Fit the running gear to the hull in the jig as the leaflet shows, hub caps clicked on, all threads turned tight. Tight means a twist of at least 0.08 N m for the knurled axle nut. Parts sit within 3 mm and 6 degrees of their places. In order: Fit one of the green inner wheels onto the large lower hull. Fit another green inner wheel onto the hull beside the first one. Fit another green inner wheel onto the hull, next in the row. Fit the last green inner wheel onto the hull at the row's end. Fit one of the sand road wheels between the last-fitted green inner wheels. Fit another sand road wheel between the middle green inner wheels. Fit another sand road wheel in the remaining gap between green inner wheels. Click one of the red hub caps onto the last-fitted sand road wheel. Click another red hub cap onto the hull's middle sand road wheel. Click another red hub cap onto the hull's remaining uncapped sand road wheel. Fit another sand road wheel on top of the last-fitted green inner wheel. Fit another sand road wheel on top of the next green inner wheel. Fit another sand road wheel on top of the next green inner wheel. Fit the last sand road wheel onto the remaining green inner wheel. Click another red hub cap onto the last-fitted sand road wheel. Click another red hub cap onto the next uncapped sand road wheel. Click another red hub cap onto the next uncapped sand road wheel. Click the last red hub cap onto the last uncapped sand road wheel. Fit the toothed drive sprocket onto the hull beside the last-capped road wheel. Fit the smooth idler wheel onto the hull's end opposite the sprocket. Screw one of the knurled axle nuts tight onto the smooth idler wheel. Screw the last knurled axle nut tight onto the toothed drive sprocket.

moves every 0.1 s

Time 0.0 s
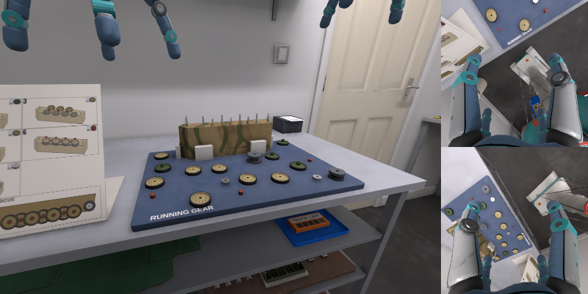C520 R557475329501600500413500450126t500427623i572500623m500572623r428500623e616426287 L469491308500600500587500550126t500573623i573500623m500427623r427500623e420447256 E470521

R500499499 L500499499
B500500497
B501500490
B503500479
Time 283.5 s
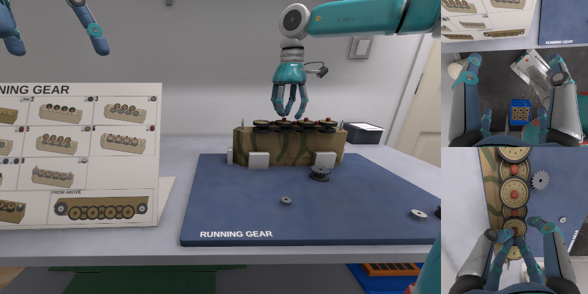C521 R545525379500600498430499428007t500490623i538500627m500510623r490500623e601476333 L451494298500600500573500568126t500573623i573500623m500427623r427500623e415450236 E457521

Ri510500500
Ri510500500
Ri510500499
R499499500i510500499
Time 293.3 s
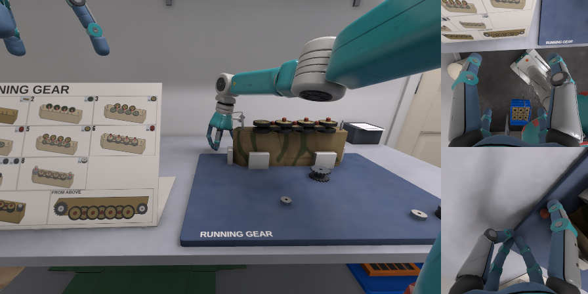C520 R498559406481598503482500402007t500490623i573500623m500510623r490500623e549498344 L451492300500600500574500567126t500573623i573500623m500427623r427500623e414448239 E457521

R494499499
R493498499
R494498499
R499498499
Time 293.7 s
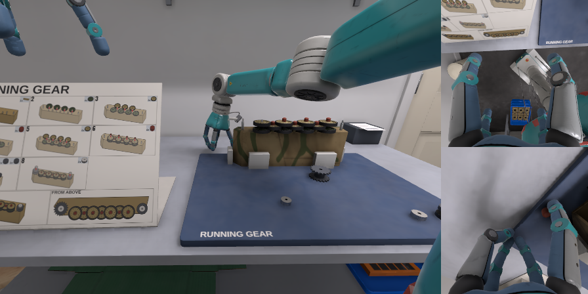C520 R495559405481598503483500402007t500490623i573500623m500510623r490500623e546498344 L451492300500600500574500567126t500573623i573500623m500427623r427500623e414448239 E457521

R504498500
hold
hold
hold
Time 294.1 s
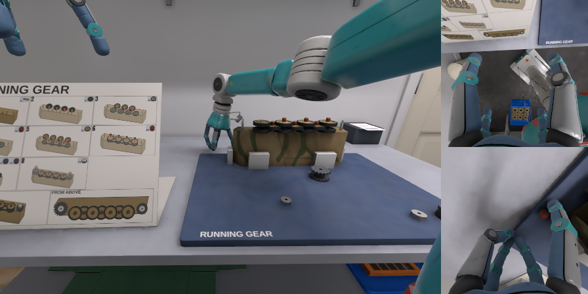C520 R496559405481598503482500402007t500490623i573500623m500510623r490500623e547498344 L451492300500600500574500567126t500573623i573500623m500427623r427500623e414448239 E457521

R501498498
R500498498
R499499498
R498499499
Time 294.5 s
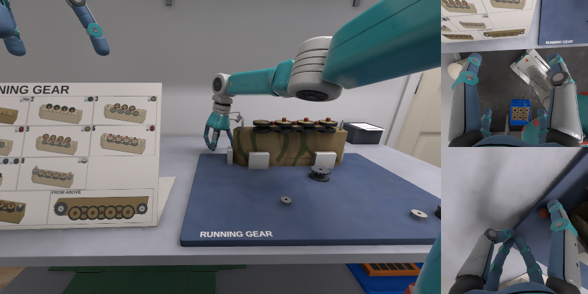C521 R493561403481598503484500401007t500490623i573500623m500510623r490500623e546500343 L451494297500600500573500568126t500573623i573500623m500427623r427500623e415450236 E457521

R496498499
R494498499
R493498499
R494498499
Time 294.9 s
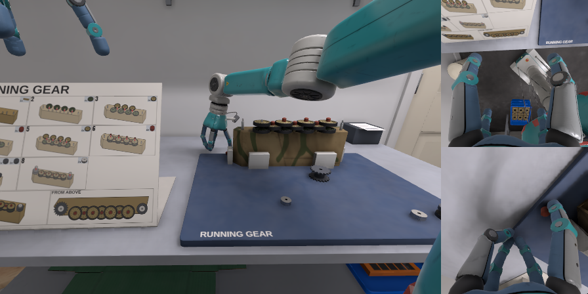C521 R491561403481598503484500401007t500490623i573500623m500510623r490500623e543499342 L451494298500600500573500568126t500573623i573500623m500427623r427500623e415450236 E457521

R499498500
R504499500
hold
hold
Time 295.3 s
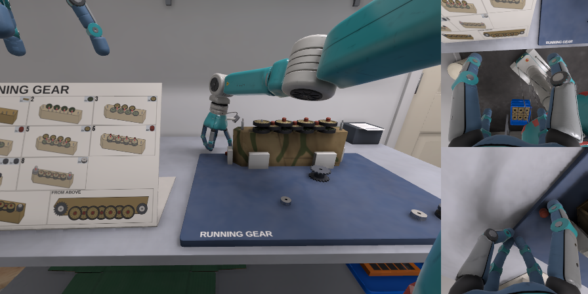C520 R493559405481598503482500402007t500490623i573500623m500510623r490500623e544498344 L451492300500600500574500567126t500573623i573500623m500427623r427500623e414448239 E457521

hold
R501498500
R502498501501500501500
R500498500
R498498499500500500500
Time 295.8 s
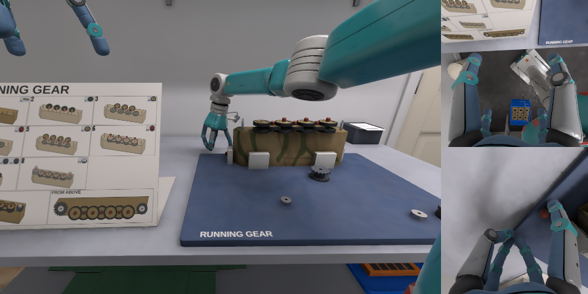C520 R493559405480598504482500402007t500490623i573500623m500510623r490500623e545498344 L451492300500600500574500567126t500573623i573500623m500427623r427500623e414448239 E457521

R495498499
R493498499
R493499499
R494499498
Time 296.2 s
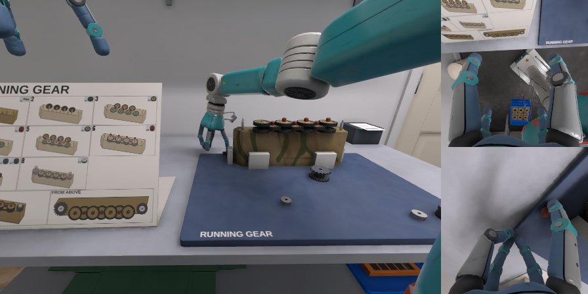C520 R491559405480598504483500402007t500490623i573500623m500510623r490500623e541497343 L451492300500600500574500567126t500573623i573500623m500427623r427500623e414448239 E457521

R498496499
R501493499
R503487499
R502483499
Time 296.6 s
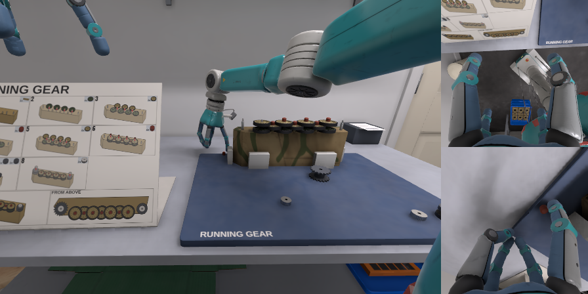C520 R490555405480598504482500402007t500490623i573500623m500510623r490500623e542496344 L451492300500600500574500567126t500573623i573500623m500427623r427500623e414448239 E457521

R501487500
hold
R501498499
hold
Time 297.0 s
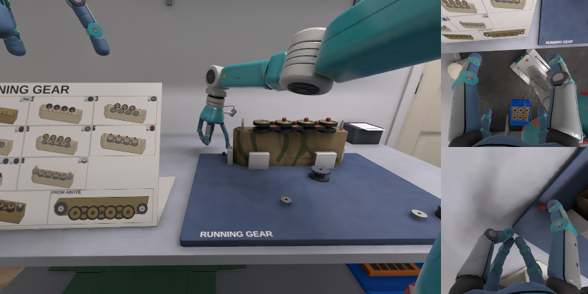C520 R490553405480598504483500402007t500490623i573500623m500510623r490500623e543495344 L451492300500600500574500567126t500573623i573500623m500427623r427500623e414448239 E457521

hold
Rt500495499i501500499m500504500r496500500
Ri493500502
Rt500494500i490500504m500504500r496500500
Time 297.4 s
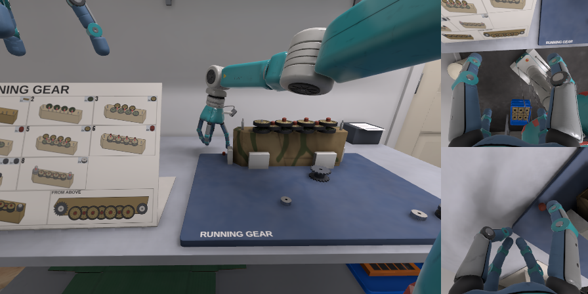C520 R490553405480598504483500402014t500485622i570500624m500513623r487500623e543495344 L451492300500600500574500567126t500573623i573500623m500427623r427500623e414448239 E457521

Rt500494501i490500503m500504500r496500500
Ri490500503m500504500r496500500
Ri490500502m500505500r496500500
Rt500499500i490500502m500505501r495500500
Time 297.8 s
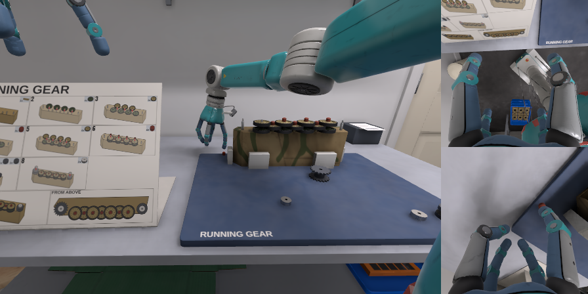C520 R490553405480598504483500402024t500480624i558500627m500517623r483500623e543495344 L451492300500600500574500567126t500573623i573500623m500427623r427500623e414448239 E457521

Ri490500501
Ri490500501
Ri490500501
Ri490500500
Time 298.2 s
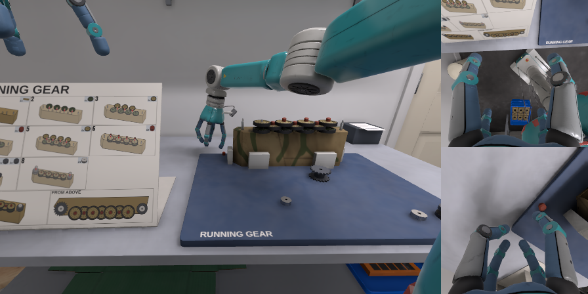C520 R490553405480598504483500402026t500480623i546500629m500520623r480500623e543495344 L451492300500600500574500567126t500573623i573500623m500427623r427500623e414448239 E457521

Ri490500500
R502499499t500501500i510500498m500499500r501500500
R508500498499501497500i515500495
R516501496498503493500i512500495
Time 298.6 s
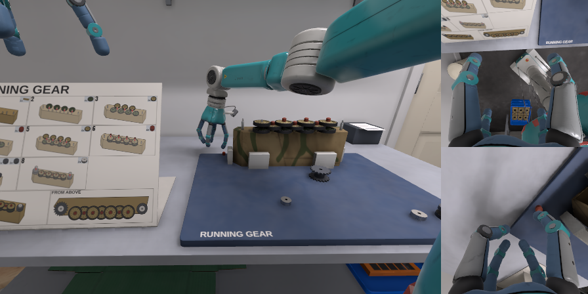C520 R493554404484599503481500402025t500481623i551500626m500519623r481500623e544495344 L451492300500600500574500567126t500573623i573500623m500427623r427500623e414448239 E457521

R524503494498505490500i503500496
R527505492497505488500i495500498
R523505493498504490500i490500499
R515505495499502494500i489500500
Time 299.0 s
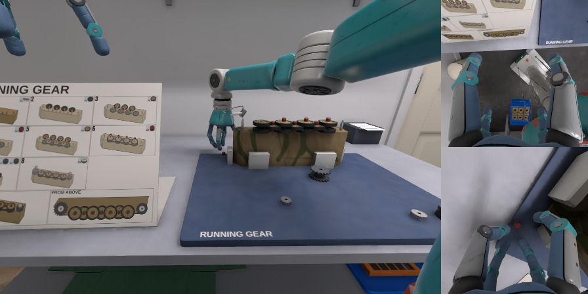C520 R503556402499600500475500403025t500481623i546500623m500519623r481500623e548495345 L451492300500600500574500567126t500573623i573500623m500427623r427500623e414448239 E457521

R508504498i488500500
R503503499i488500500
Ri488500500
Ri488500500
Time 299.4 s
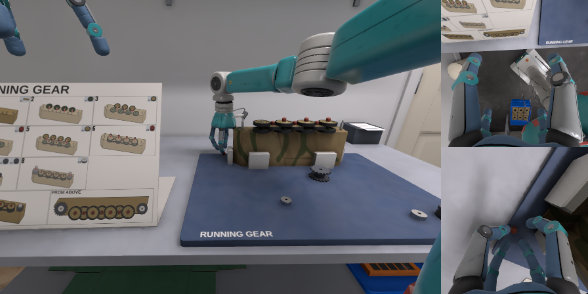C520 R504558401500600500475500403025t500481623i534500623m500519623r481500623e549496345 L451492300500600500574500567126t500573623i573500623m500427623r427500623e414448239 E457521

Ri488500500
Ri490500500
R501499500i492500500
R502501501
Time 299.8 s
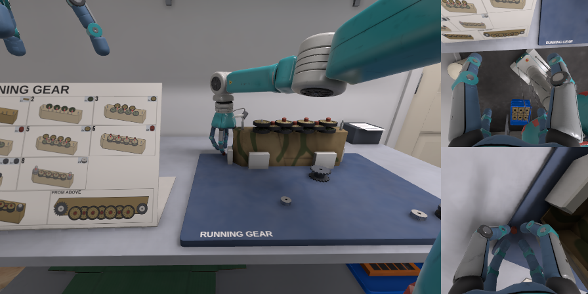C521 R502560400500600500476500403025t500481623i521500623m500519623r481500623e548498343 L451494298500600500573500568126t500573623i573500623m500427623r427500623e415450236 E457521

R502502501
R501503500
R501503500
R501503499
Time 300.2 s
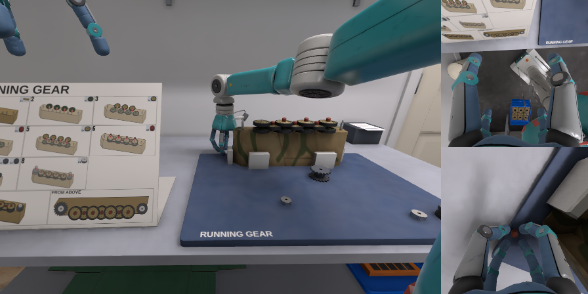C521 R503562400500600500476500403025t500481623i520500623m500519623r481500623e547499343 L451494298500600500573500568126t500573623i573500623m500427623r427500623e415450236 E457521

R500503499
R500504499
R500503500
R501503500
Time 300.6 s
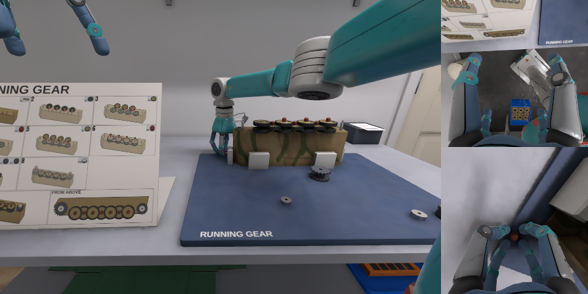C520 R505562402500600500475500403025t500481623i520500623m500519623r481500623e547498344 L451492300500600500574500567126t500573623i573500623m500427623r427500623e414448239 E457521

R501502499
R501498499
hold
hold
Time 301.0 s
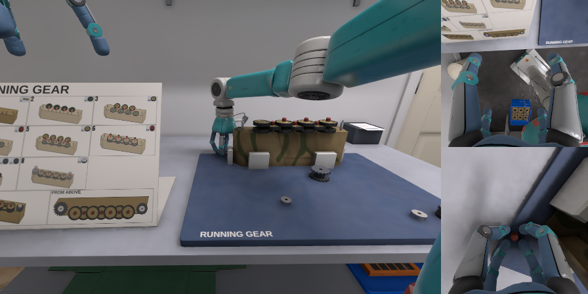C520 R505562402500600500475500403024t500481623i519500623m500519623r481500623e547498344 L451492300500600500574500567126t500573623i573500623m500427623r427500623e414448239 E457521

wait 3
Rt500506500i495500500m500494500r505500500
hold
Rt500506500i494500500m500494500r505500500
Rt500506500i494500500m500494500r505500500
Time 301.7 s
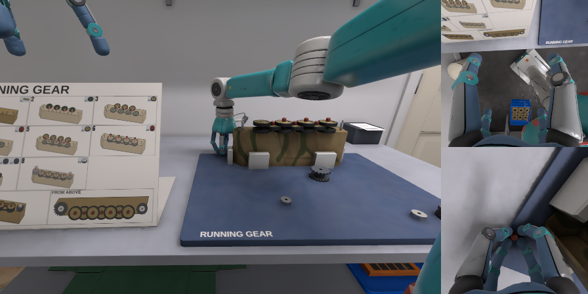C521 R503564400500600500476500403014t500487624i515500624m500514624r485500623e546500343 L451494298500600500573500568126t500573623i573500623m500427623r427500623e415450236 E457521

Rt500506500i494500500m500494500r505500500
Rt500506499i494500499m500493499r505500500
Rt500500499i494500499m500498499
Rt500504498i496500498m500493497r504500498
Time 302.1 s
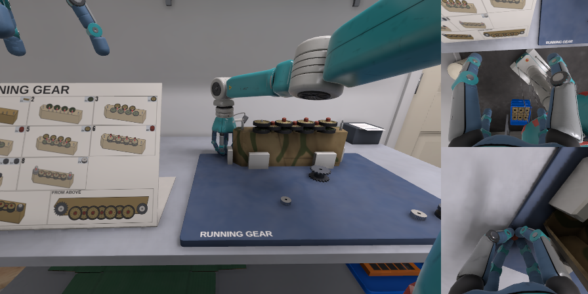C521 R503564400500600500476500403009t500490624i510500624m500512625r488500624e546500343 L451494298500600500573500568126t500573623i573500623m500427623r427500623e415450236 E457521

Rt500508496i491500495m500487494r510500495
Rt500512494i486500491m500482490r515500491
Rt500512493i485500491m500481489r516500490
hold
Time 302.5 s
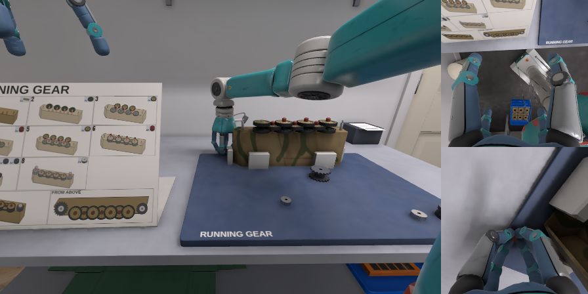C521 R503564400500600500476500403007t500491624i509500623m500511624r489500623e546500343 L451494298500600500573500568126t500573623i573500623m500427623r427500623e415450236 E457521

hold
Rt500511494r515500491
hold
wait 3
R501494500500501500500
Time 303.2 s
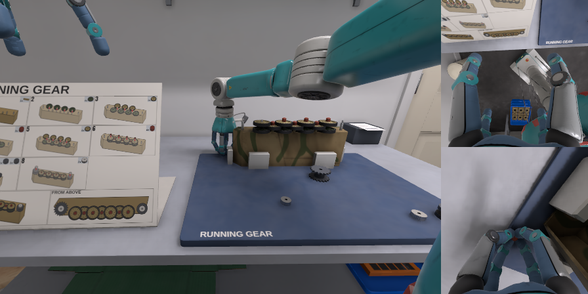C521 R503564400500600500476500403006t500492623i509500623m500511624r489500623e546500343 L451494298500600500573500568126t500573623i573500623m500427623r427500623e415450236 E457521

R501487500
R500476499
R500466499
R501457499
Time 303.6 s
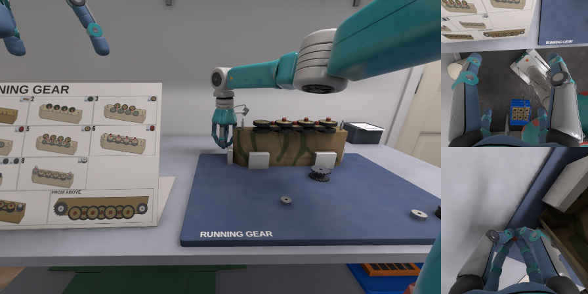C520 R505553402500600500474500403006t500492623i509500623m500511624r489500623e550494345 L451492300500600500574500567126t500573623i573500623m500427623r427500623e414448239 E457521

R502452498500501500500
R508452493499507500500
R516455487499513500500
R524461481499515500500
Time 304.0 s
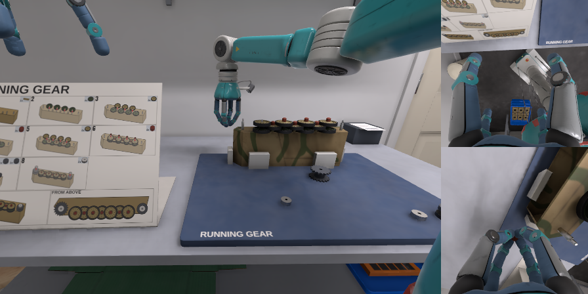C520 R508533399500600500464500407006t500492623i509500623m500511624r489500623e559486347 L451492300500600500574500567126t500573623i573500623m500427623r427500623e414448239 E457521

R530467476499516501500
R534476473499516501500
R536486471499516500500
R533494474499516500500i487501492m499481488r515501491
